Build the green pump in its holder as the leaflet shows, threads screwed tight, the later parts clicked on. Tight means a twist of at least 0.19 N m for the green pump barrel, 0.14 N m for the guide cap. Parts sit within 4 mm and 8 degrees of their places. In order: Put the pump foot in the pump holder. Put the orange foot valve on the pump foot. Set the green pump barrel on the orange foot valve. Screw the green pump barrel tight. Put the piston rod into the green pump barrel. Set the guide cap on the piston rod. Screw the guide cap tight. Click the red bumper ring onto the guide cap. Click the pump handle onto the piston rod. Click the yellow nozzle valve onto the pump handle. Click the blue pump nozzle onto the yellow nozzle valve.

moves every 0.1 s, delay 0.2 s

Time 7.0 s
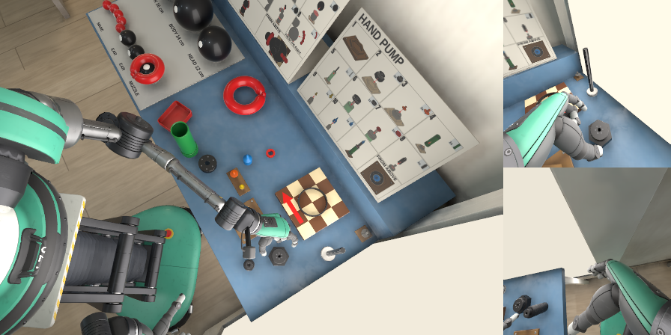C572 R456719222558565549513552416096t515488623i521606624m504606625r487607622l472604602e359689170 L517737267512589456404500474050t515498625i515409625m506457575r490460567l479461560e420692334

L502517491t500496500i500506500
L502517491t500496500i500506500
L502514493i500505500
L501509495t500497500i500505500
L500505498t500497500i500505500
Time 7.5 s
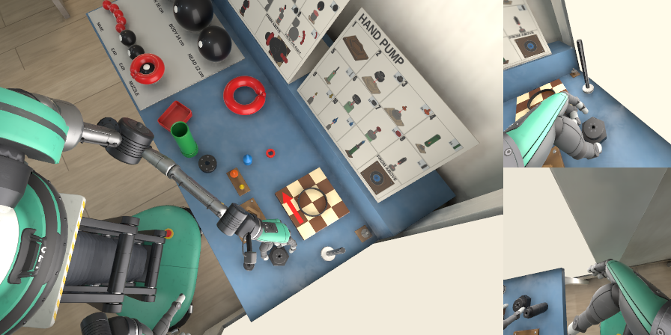C572 R456719222558565549513552416096t515488623i521606624m504606625r487607622l472604602e359689170 L518744264512589455404500474040t515493625i515418625m506457575r490460567l479461560e420693330

Lt500497500i500505500
L500500500t500496500i500505500
Lt500496500i499504500
Lt500496500i499504500
Lt500495500i500505500
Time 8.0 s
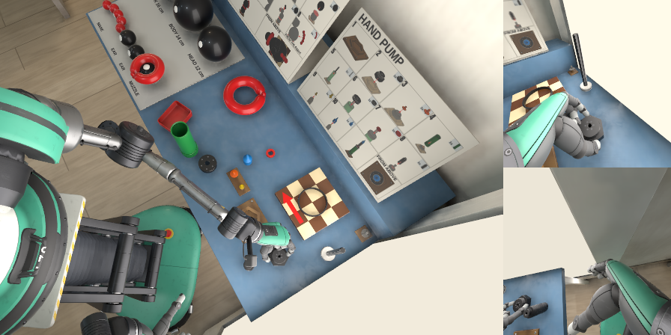C572 R456719222558565549513552416096t515488623i521606624m504606625r487607622l472604602e359689170 L518746262512589455404500474030t515487625i515426625m506457575r490460567l479461560e421694328

L500500500500501500500t500495500i500505500
Lt500495500i500502500
Lt501492499i501508498m500500499r500500499l500500499
Lt501484497i502516496m500500497r500500497l500500497
L500498500t501477495i503523493l501500497
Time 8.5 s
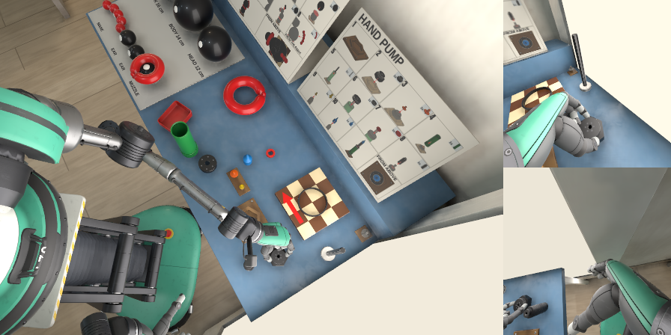C572 R456719222558565549513552416096t515488623i521606624m504606625r487607622l472604602e359689170 L518746262512589455403500474024t515483625i515430626m506457574r490460566l479461560e421694328

L499488501500498500500m500500497r500500497
L497477504500496500500t502476494i504524492m500500497r500500497l501499497
L491469512500491500500i504524493m500500497
L483467521500486500500m500500497r500500497l500500498
L474472530500483500500m500500497r500500497l500500498
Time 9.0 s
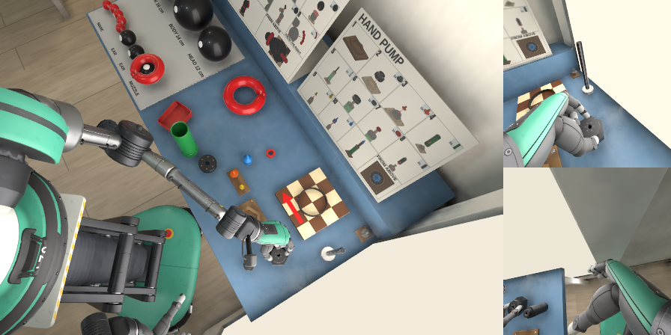C572 R457719222558565549513552416096t515488623i521606624m504606625r487607622l472604602e359689170 L516739264515589456405500468022t515481624i516431625m506457569r490460562l479460555e418694330

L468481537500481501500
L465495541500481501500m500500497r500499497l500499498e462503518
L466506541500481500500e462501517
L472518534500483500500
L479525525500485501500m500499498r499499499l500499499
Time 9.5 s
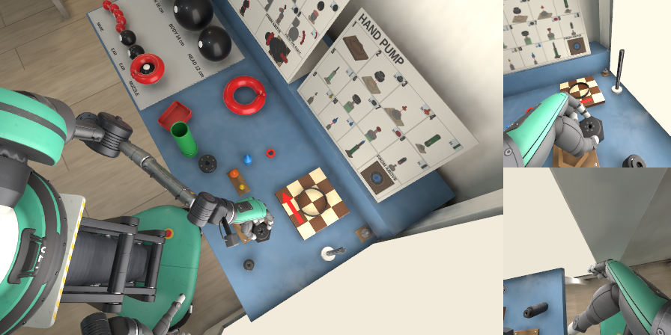C572 R456719222558565549513552416096t515488623i521606624m504606625r487607622l472604602e359689170 L501731283528588463420500440022t515481624i516431626m506456565r491459557l479459552e401696338

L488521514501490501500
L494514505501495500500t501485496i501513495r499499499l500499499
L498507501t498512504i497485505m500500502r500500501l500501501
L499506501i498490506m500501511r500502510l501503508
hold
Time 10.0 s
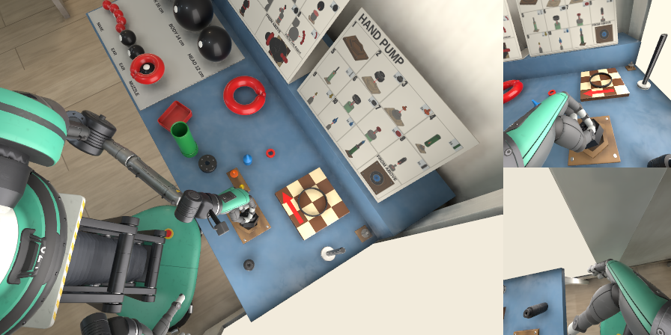C572 R456719222558565549513552416096t515488623i521606624m504606625r487607622l472604602e359689170 L496738289533588467430500429000t518464621i518452620m506456563r490458556l478458551e393697338

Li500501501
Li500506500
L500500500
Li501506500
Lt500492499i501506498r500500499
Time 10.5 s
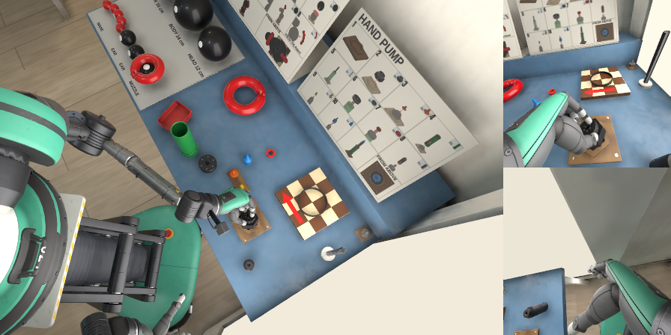C572 R456719222558565549513552416096t515488623i521606624m504606625r487607622l472604602e359689170 L496740290533589468430500429011t516476625i516444626m506457574r490460566l479461559e393697338

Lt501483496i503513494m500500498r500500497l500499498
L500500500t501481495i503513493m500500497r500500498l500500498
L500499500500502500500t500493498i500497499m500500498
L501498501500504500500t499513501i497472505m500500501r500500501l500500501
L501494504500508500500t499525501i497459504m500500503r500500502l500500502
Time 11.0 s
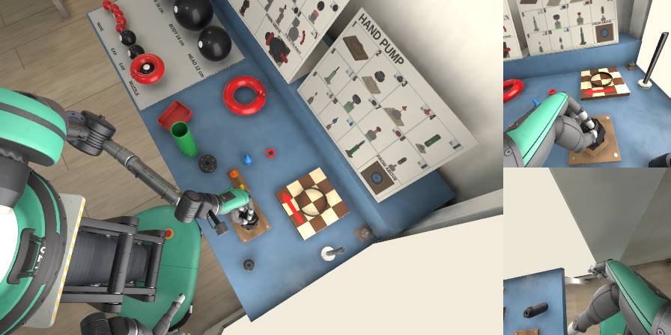C572 R456719222558565549513552416096t515488623i521606624m504606625r487607622l472604602e359689170 L495739290533589467429500429000t516470623i519454622m506457571r490460564l479461557e393697338

L501492504500511500500t499526500i498467501
L501493504500515500500t500514500i499482499
L501496503500517500500
L501497503499518500500
L502497503499518500500
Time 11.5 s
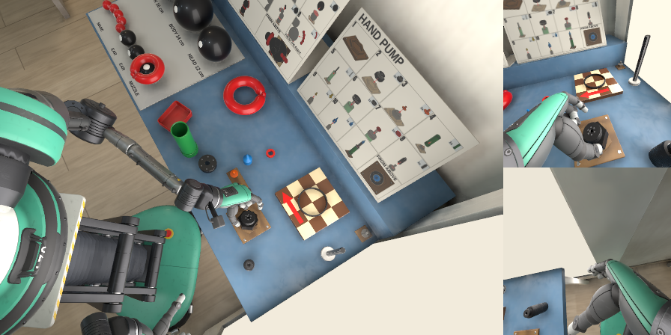C572 R456719222558565549513552416096t515488623i521606624m504606625r487607622l472604602e359689170 L496736291526589462418500443046t515496624i515412626m506457574r490460566l478461559e394694345

L502498503499518500500e512481528
L501499503500518500500
L501498504500518500500
L501498503499518500500
L501498503499518500500
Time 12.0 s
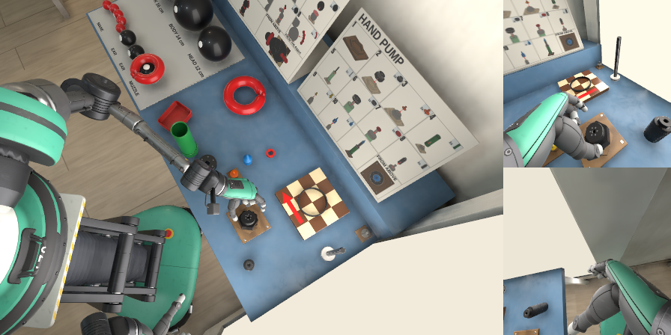C572 R456719222558565549513552416096t515488623i521606624m504606625r487607622l472604602e359689170 L496735292513589456404500472047t516496625i515411626m506457574r490460566l478461559e399686358

L501498503499516500500
L501499503500512500500
L501499501500508500500
hold
hold
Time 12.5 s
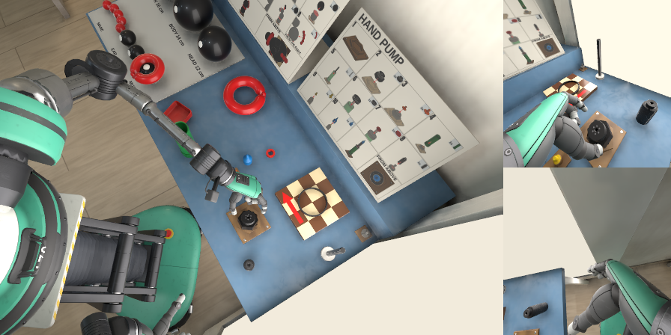C572 R456719222558565549513552416096t515488623i521606624m504606625r487607622l472604602e359689170 L496735293501588453400500499047t516496625i515411626m506457574r490460566l478461559e406676367

hold
L500501500t500501500i500499500
L500504498500503502500t500497500i500503500
L500508496500506504500
L501511495500507504500
L501513495500505503500t500497500i500503500
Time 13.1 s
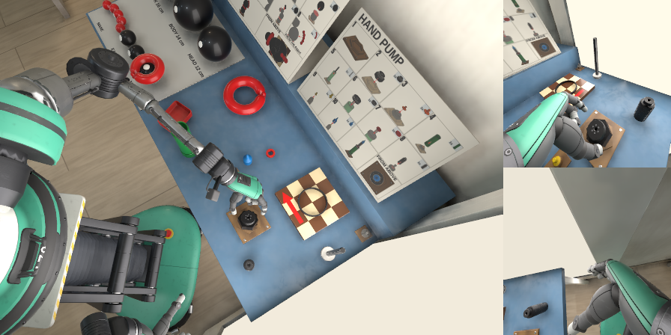C572 R456719222558565549513552416096t515488623i521606624m504606625r487607622l472604602e359689170 L496736292496588453400498504044t516494625i515413626m506457574r490460566l478461559e409674368

L500512495500503502500t500497500i500503500
L499510495i500503500
Lt500497500i500504500
Lt499497500
Lt499497500i499504500
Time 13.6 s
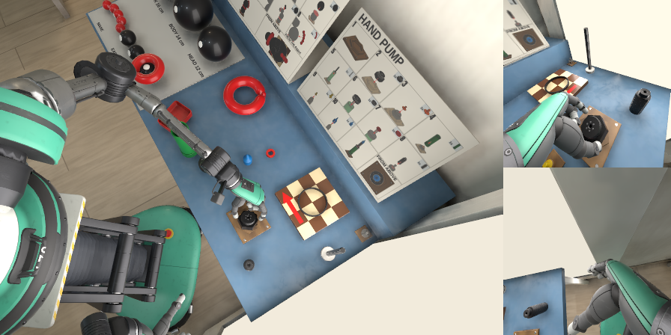C572 R456719222558565549513552416096t515488623i521606624m504606625r487607622l472604602e359689170 L495742290491588454401494509038t516491625i515418626m506457574r490460566l478461559e412676365

Lt500497500i500505500
L500500500t500497500i500505500
Lt500497500i500506500
Lt500496500i500506500
Lt500496500i500507500
Lt500495500i500507500
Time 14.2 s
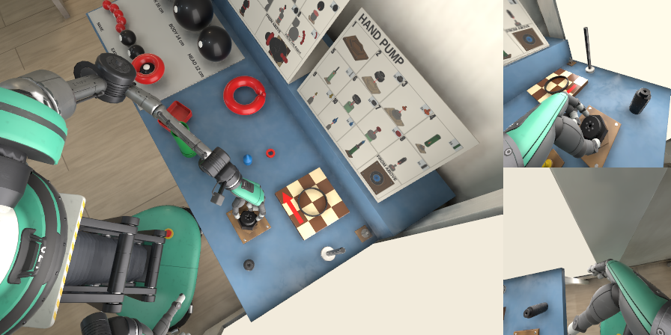C572 R456719222558565549513552416096t515488623i521606624m504606625r487607622l472604602e359689170 L496742290491588454401494509029t515486625i515426626m506457574r490460566l478461559e412676365

Lt500499499i500503499
Lt500491498i501511497m500500499r500500499l501500499
L500498500502503499500t501482497i502519495m500500497r500500497l501500497
L500496499505507497500t502475495i503523493
L501494499508511496500m500500497r500500497l501500497
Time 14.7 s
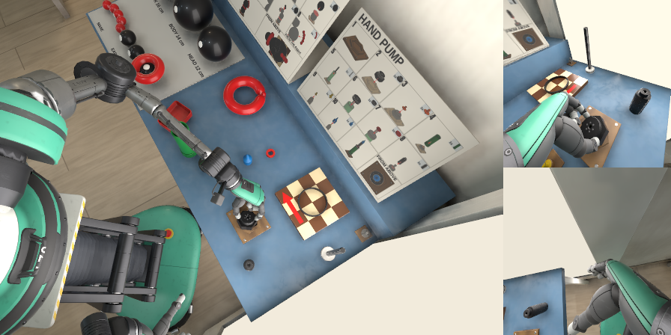C572 R456719222558565549513552416096t515488623i521606624m504606625r487607622l472604602e359689170 L496742290491588454401494510025t515484624i515430625m506456574r490460566l479461559e412676365

L500494499510513495500t502475495i504523493m500500497r500500497
L501494498511514494500m500500497l501499498
L500495497511515495500m500500497r500500497l500500498
L501495496511515495500
L501497496510514495500m500500497r500499497l500500498
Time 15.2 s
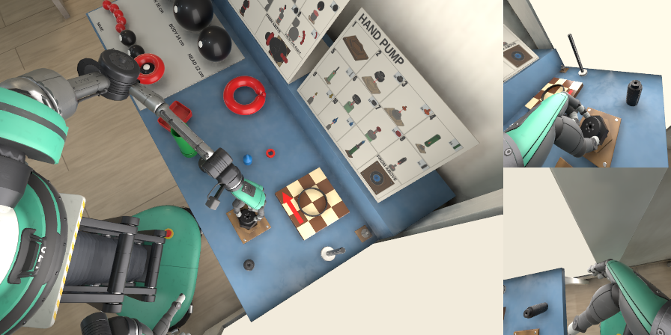C572 R456719222558565549513552416096t515488623i521606624m504606625r487607622l472604602e359689170 L496740290490594468404499527023t515482624i516431625m506456569r490460561l479461555e415674366

L501499495508511496500
L501500496506508497500t502476494m500500497r500499498
L501502498m500499498r500499498l500499499
L501502499
L500501500
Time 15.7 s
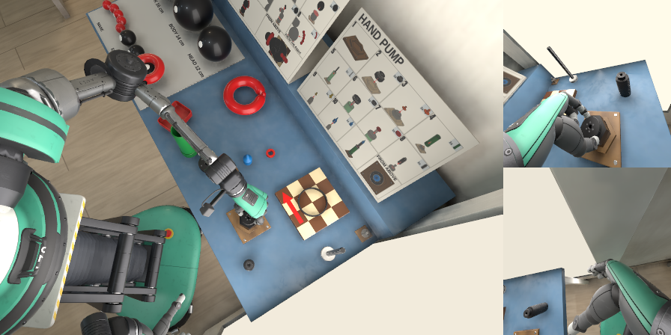C572 R456719222558565549513552416096t515488623i521606624m504606625r487607622l472604602e359689170 L496739288493599487412500548023t515482624i516431625m506456564r490459558l479460552e420673364

Lt501483497i501517496m500499499r499498499l500499499
Lt501489498i500511497
hold
L500500500i501512497
L499502499502502499500
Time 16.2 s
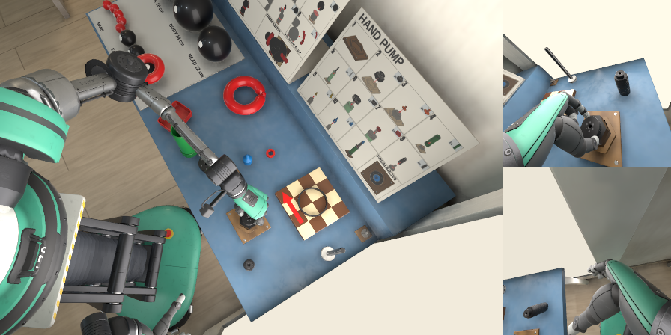C572 R456719222558565549513552416096t515488623i521606624m504606625r487607622l472604602e359689170 L496740288493599487412500548025t515482624i515430625m506455563r490457556l478459551e420673364

L498504499504503498500
L498505499503502498500
L498505500t500487498i502513497
L499505500i502514497
L500506500t500486498
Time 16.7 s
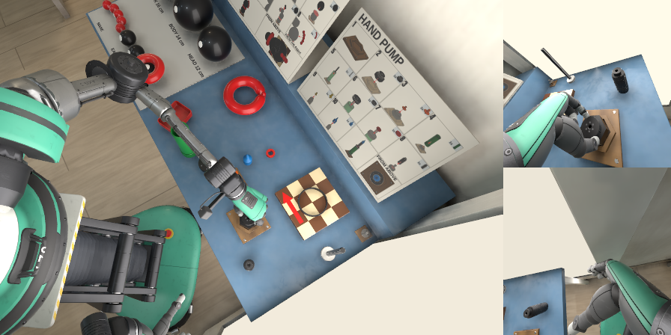C572 R456719222558565549513552416096t515488623i521606624m504606625r487607622l472604602e359689170 L496741288495599490414500550025t516483624i514430625m506455563r490457556l478459551e420674364

L500506500i502515497
L500506501t500485498
L500504501501500500500t500482497i502517496
Lt501481497i503519495
Lt501480496i503520494
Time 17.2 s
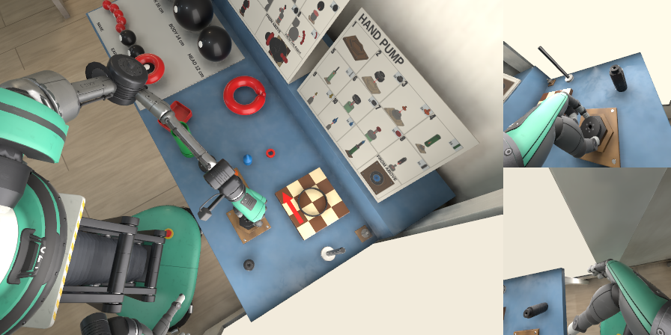C572 R456719222558565549513552416096t515488623i521606624m504606625r487607622l472604602e359689170 L496744288495599490414500550025t515483624i514430626m506455563r490457556l478459551e420675363

Lt501478495i504522493
Lt501482497i503518496
L500500500500499500500t500494499i501506499
L500500500500498500500t500501500i499499500
Lt500501500i499499500
Lt500502500i500498500
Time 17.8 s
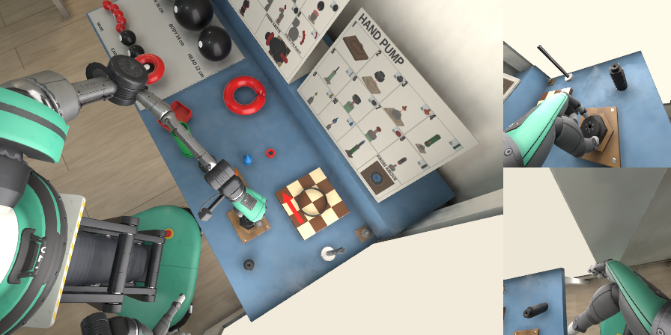C572 R456719222558565549513552416096t515488623i521606624m504606625r487607622l472604602e359689170 L496744288495599491413500550026t515483624i515430626m506455563r490457556l478459551e420675363

Lt500502500i500498500
Lt500505500i500493500m500501502r500501501l500501501
Lt500509500i500488500m500501505r500501502l501502503
Li501488500m500500506r500502506l500501504
Lt500503500i501493500m500500506r500501504
Lt500497500i500499500m500501507r500501507l501501505
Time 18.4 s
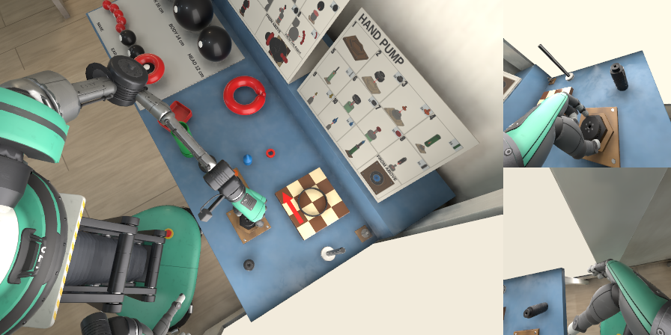C572 R456719222558565549513552416096t515488623i521606624m504606625r487607622l472604602e359689170 L496744288495599491413500549039t515491624i514418626m506456566r490458558l478460553e420675363

L500490501500499500500t500491500i500506500l501501505e501494505
L500475502500497500500t500488500i500510500e501489509
L499464509500492500500i500510500
L496461517499486500500i501504499
L491466528499482500500t501485497i501514497m500500497r500500498l501499498
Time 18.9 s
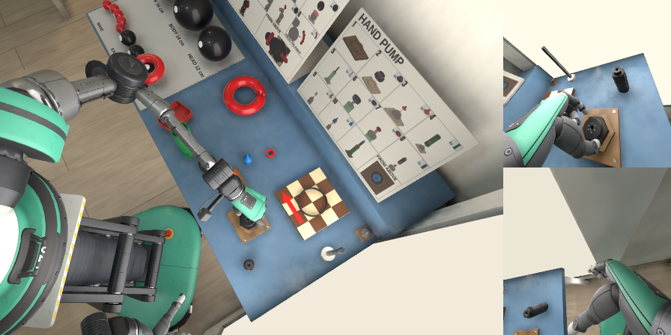C572 R457719222558565549513552416096t515488623i521606624m504606625r487607622l472604602e359689170 L496738289495599491411500546029t515483624i515422626m506457574r490460566l478461559e419671366

L489473535499480500500t500499500i500502500m499500500r500500501l501500500
L487482541499480501500t501494499i501508499m500500499r500500499
L487490543499480501500t500506501i500495501m500500502r500500501l500500501
L486499544499480501500
L486508543500480500500i499495501
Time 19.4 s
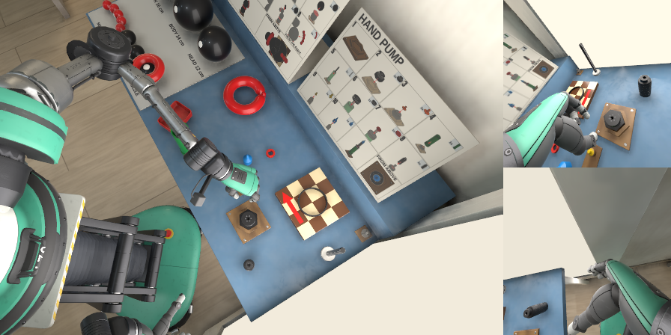C572 R456719222558565549513552416096t515488623i521606624m504606625r487607622l472604602e359689170 L491723305499599488401501516015t515474623i516432625m506457573r490460565l479461559e409659378

L487517538500481500500
L490526531499482500500
L493527521499485501500e495506499
L496522510500489501500e498511497
L499513503501494500500e499511496
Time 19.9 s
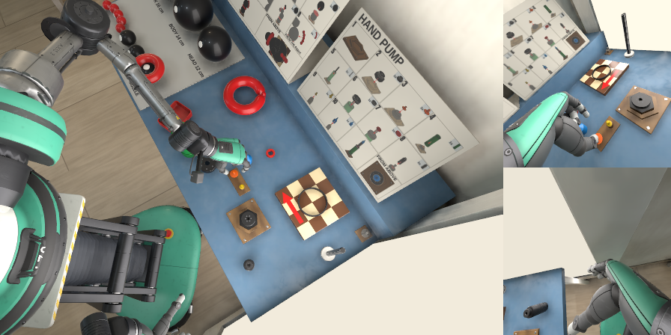C572 R456719222558565549513552416096t515488623i521606624m504606625r487607622l472604602e359689170 L485731324503599486402500482022t515479624i515427626m506457574r490460566l479461559e403652382

L500507500
L500503500
L499502500500500500500
hold
hold
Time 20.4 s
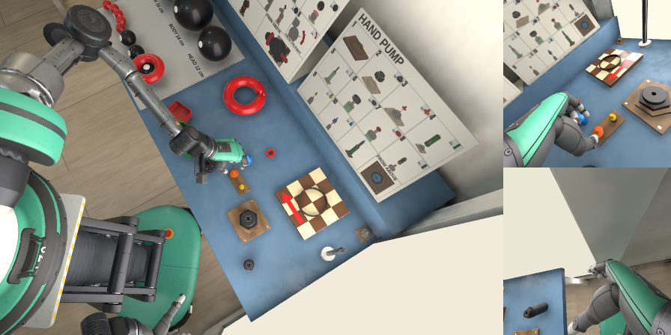C572 R456719222558565549513552416096t515488623i521606624m504606625r487607622l472604602e359689170 L484736325504599487403500475022t515479624i515427626m506457574r490460566l479461559e403655381

L500501500i500501500
L500507500t500495500i500506500
L500514500
L500517500i500506500
L499517500t500497500i500506500
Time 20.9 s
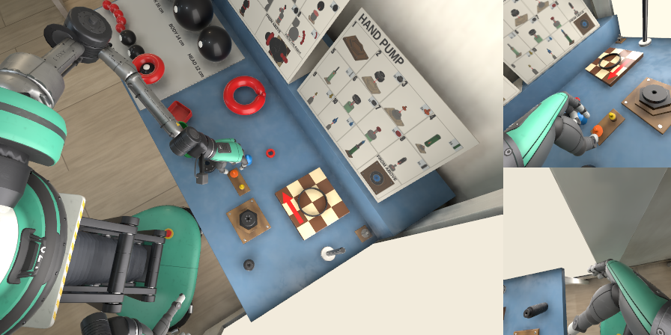C572 R456719222558565549513552416096t515488623i521606624m504606625r487607622l472604602e359689170 L484739325504599487403500475016t515476624i515431626m506457574r490460566l479461559e402657380

L499514499t500497500i500506500
L500510500t500497500i500506500
L500505500t500496500i501506500
L500501500500501500500t500496500i501506500
Lt500496500i501506500
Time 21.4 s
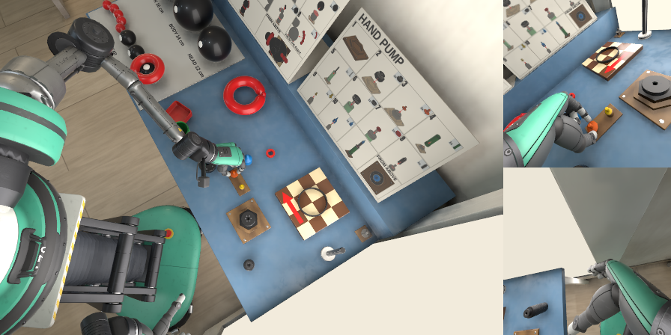C572 R456719222558565549513552416096t515488623i521606624m504606625r487607622l472604602e359689170 L484746325504599486403500475008t515471624i516440626m506457574r490460566l479461559e402662378

Lt499496500i500506499
Lt499496500i500506499
Lt500496500i500502499
Li500501500
Lt501496499i501505498m500500499
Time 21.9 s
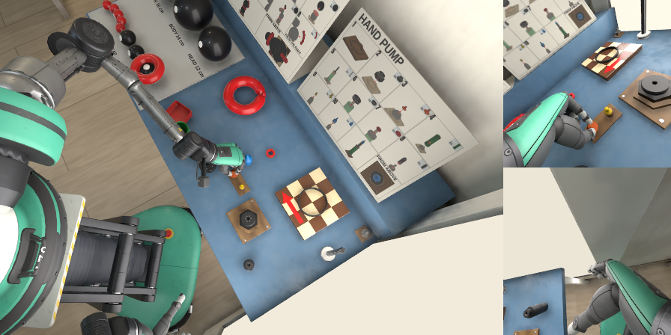C572 R456719222558565549513552416096t515488623i521606624m504606625r487607622l472604602e359689170 L484745325504599486403500476000t515466624i516446626m506457574r490460566l479461559e402662378

Lt501493497i502511496m500500497r500500497l500500497
L500500500l501500497
L500499500t501492498m500500497r500500497
L500494500m500500497r500500497l501499498
L500488499m500500497l501500498
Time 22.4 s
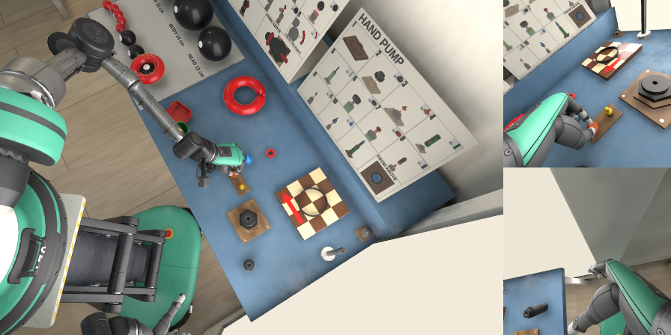C572 R457719222558565549513552416096t515488623i521606624m504606625r487607622l472604602e359689170 L484746325503599486403500476000t515465624i517447625m506457571r490460563l479461557e402662378

L500483497m500500497r500500497l500500498
L502480493499501500500m500500497r500499497l500500498
L506475483499502500500
L510472470499504500500m500500497r500499497l500499498
L514476458499504500500
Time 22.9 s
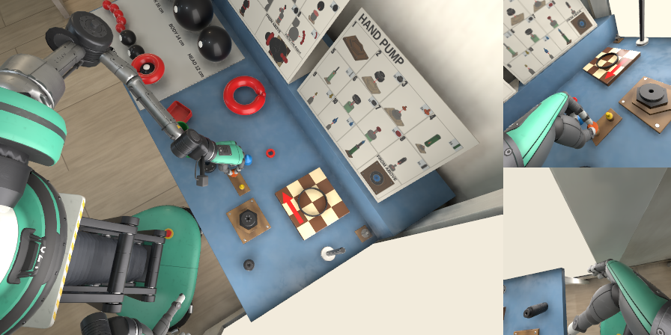C572 R456719222558565549513552416096t515488623i521606624m504606625r487607622l472604602e359689170 L484738323503599486403500476000t515465624i517447625m506456567r490459559l479460554e402658380

L516484452500504500500
L517493448500504500500m500499498r500499499l500499499
L517500449500504500500e524535464
L515510456501504500500e522528466
L511516466501503500500i501509497r499499499
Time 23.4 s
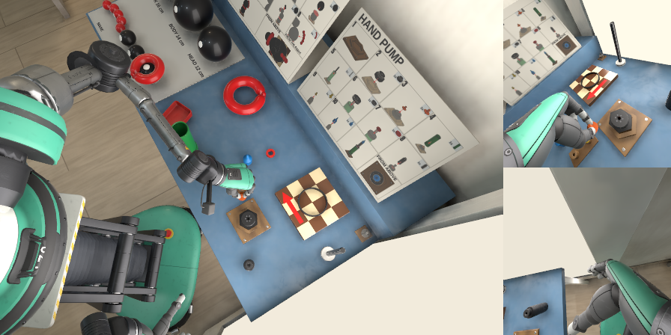C572 R456719222558565549513552415096t515488623i521606624m504606625r487607622l472604602e359689170 L493730298502599485401500484000t515465624i517447625m506455563r490458556l478459551e412675366

L506515480
L502509492500501500500
L500505499
L500504501500500499500
hold
